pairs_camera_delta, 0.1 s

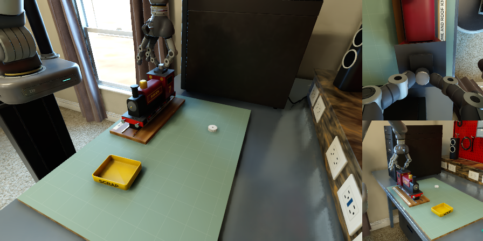R -82 -243 795, -1 83 55, -86 -29 42, 20, tips 0 -23 176, 30 95 176, 0 20 178, -30 95 176. Base. Camera 456, 2 -83 -55

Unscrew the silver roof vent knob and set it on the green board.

position x=-1 y=+1 z=-1 rotation rx=+0.1 ry=-4.7 rz=-3.0 grip=-15 thumb thumb_x=+0 thumb_y=+11 thumb_z=-4 index index_x=+0 index_y=+0 index_z=+0 middle middle_x=+0 middle_y=-16 middle_z=-6 ring ring_x=+0 ring_y=+1 ring_z=+0 | base forward=+0 left=+0 turn_left=+0.0
